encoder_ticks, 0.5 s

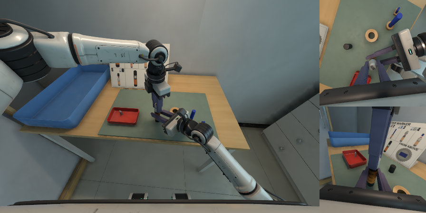R joints 7 19 -33 115 -151 42 -9, 496 20 830, 65 67 -37, 72 -70 1, 29. L joints 102 10 -106 80 -76 79 6, 489 13 881, 1 0 -100, -87 -49 -1, 29. Torso joints 311. Base. Head 0 49. Camera 148 0 1278, 66 0 -75, 0 -100 0
2127,2262,1673,3360,331,2524,1948,29,3205,2162,845,2956,1178,2944,2115,29,311,0,0,2048,2049,2603

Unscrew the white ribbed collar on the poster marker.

2126,2263,1673,3355,334,2522,1948,0,3245,2146,785,2950,1239,2906,2805,1,311,0,0,2048,2049,2603
